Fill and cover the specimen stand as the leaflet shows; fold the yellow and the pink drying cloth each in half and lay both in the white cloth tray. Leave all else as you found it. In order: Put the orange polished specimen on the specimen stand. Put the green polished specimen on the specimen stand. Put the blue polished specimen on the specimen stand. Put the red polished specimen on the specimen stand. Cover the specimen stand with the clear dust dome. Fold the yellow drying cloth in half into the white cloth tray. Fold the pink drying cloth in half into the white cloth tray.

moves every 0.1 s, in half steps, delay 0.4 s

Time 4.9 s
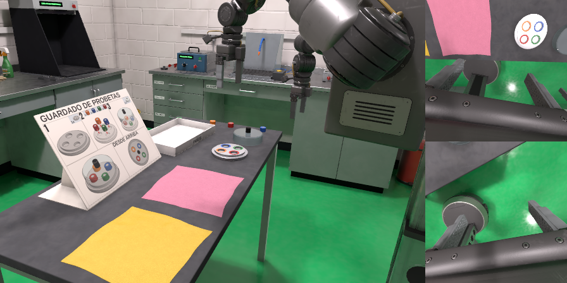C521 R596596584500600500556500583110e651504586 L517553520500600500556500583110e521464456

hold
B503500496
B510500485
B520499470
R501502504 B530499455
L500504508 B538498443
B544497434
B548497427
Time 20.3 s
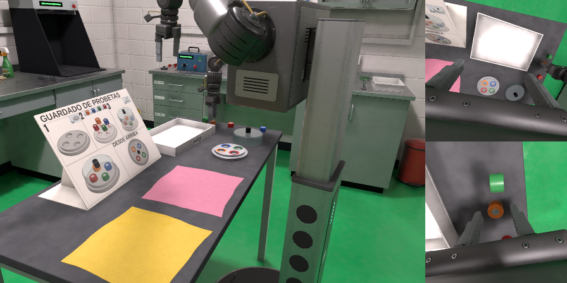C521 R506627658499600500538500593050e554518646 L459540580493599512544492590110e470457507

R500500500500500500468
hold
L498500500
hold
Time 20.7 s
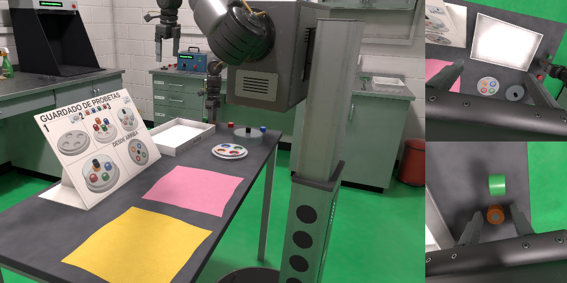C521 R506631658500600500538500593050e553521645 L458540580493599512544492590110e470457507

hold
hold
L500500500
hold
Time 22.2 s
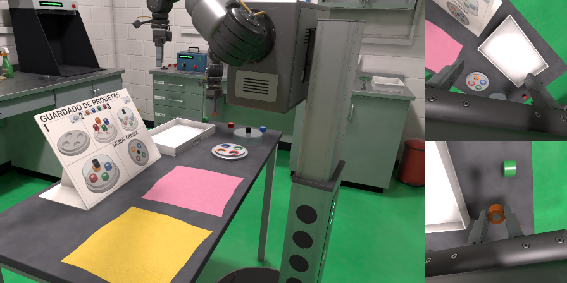C521 R507614648500600501537500593028e558511647 L452545568498600500487500599110e464461506

R510500382500458500500 L500500500
R508498380500456500500
R508498382500456498500e428506475
R509498384498454498500e421504468
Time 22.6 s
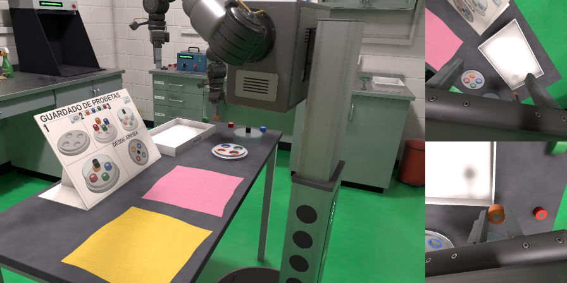C521 R509613626499600500519500598028e556510647 L450546567499600501478499598110e460462503

R509500386498456500500e415508461
R509500386500456500500e406512453
R509500384500458500500e399518438
R508496382500460500500e392514425
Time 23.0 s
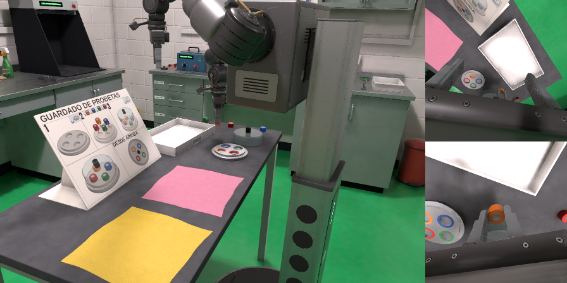C521 R511613602500600501489499599028e545511643 L450546566499600501478499598110e460462503

R509500386500464498500e394518414
R509498395500466498500e402514411
R508500413500478498500e422514419
R506498436498488500500e447506435
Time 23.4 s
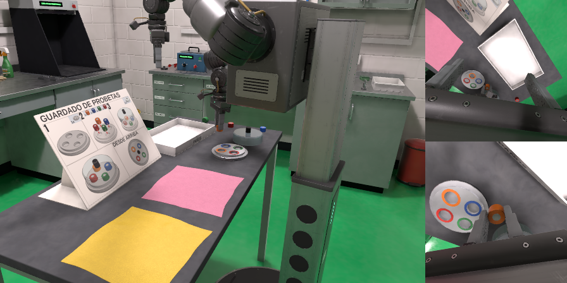C521 R512613580499600500460500592028e527513634 L450546567499600501478499598110e460462503

R505500464e473504462
R502500487e491500485
Re500500498 L500500502
Le496504501
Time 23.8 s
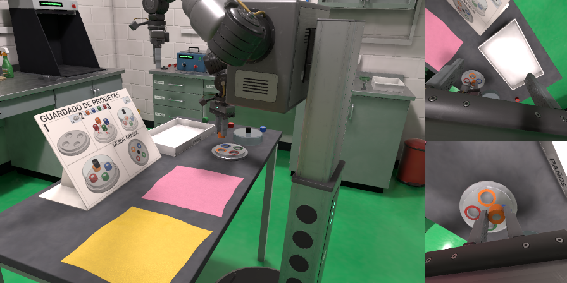C521 R514613561500600500444500583028e508517617 L450546566499600501478499598110e460462503

hold
hold
hold
hold
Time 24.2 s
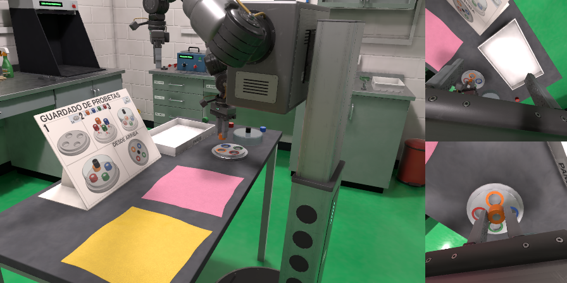C521 R514613558500600499443500582028e504517612 L450546567499600501478499598110e460462503

R499522496502500500500
R496544491
R498556490
R497548494
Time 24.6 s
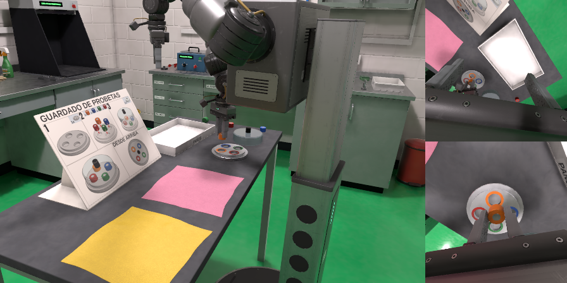C521 R514613558500600499443501582028e504517612 L450546567499600501478499598110e459463504

R500538498
R500524500
R502518500
R500514500
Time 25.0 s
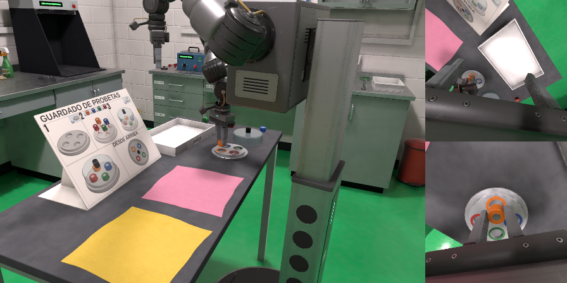C521 R514621556500600500443500582028e504524610 L450546567499600501478499598110e459463504

R500510500
hold
hold
R500500500500500500516
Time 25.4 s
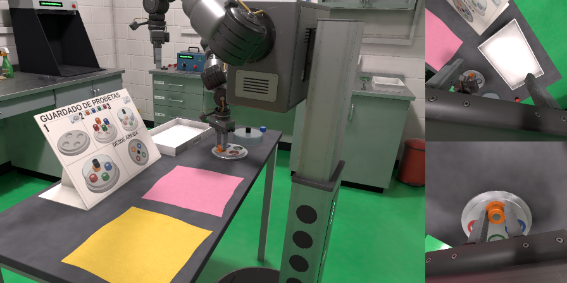C521 R514626556500600500443500582028e505529610 L450546567499600501478499598110e459463504

hold
hold
hold
R500496500
R500476500
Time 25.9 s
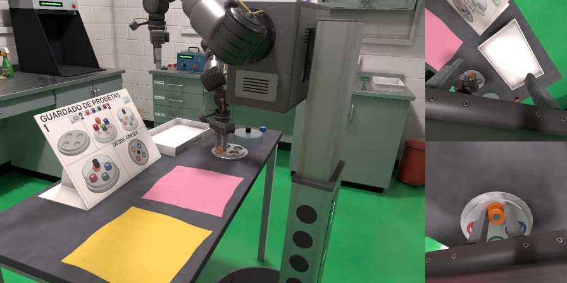C521 R514627557500600500443500582028e506531611 L450546567499600501478499598110e459463504

R499452506
R495434529
R493432558
R490450587
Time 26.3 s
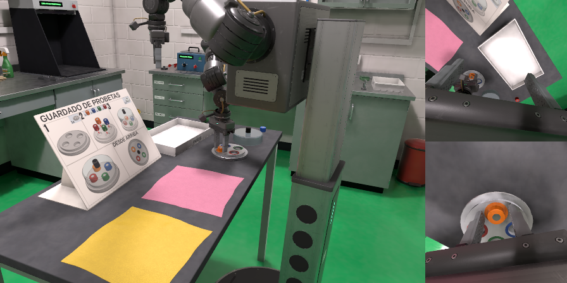C521 R514627557500600500443500582044e506530611 L450546567499600501478499598110e459463504

R489472604498500502500
R486488610495496507500e617472600
R482490611492492512500e635478599
R482492609488488514500e649486588
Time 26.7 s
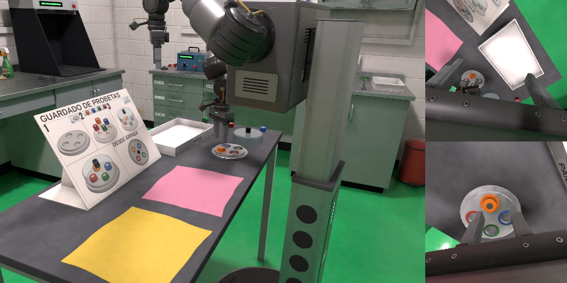C521 R513617560500600500443500582044e508520616 L450546566499600501478499598110e459463504

R480492610487488517500
R482494607485486519500
R482492609486486521500
R482492609484484521500
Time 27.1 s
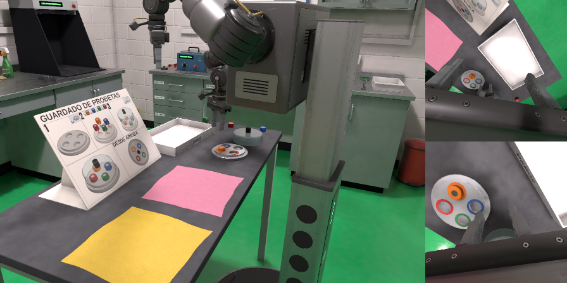C521 R510612583496600497441500580044e529513635 L450546567499600501478499598110e460463503

R481492605481484520500
R481490605481484520500e571496509
R481490605481484520500
R482490607481486518500
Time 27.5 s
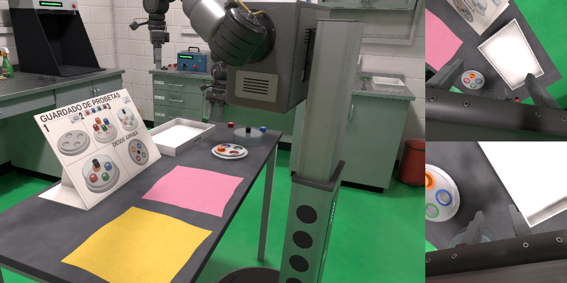C521 R506610604485598486434500575044e559512648 L450546567499600501478499598110e459463503

R482490607481486518500
R482490609481486516500
R484490607483486516500
R483490603484488513500
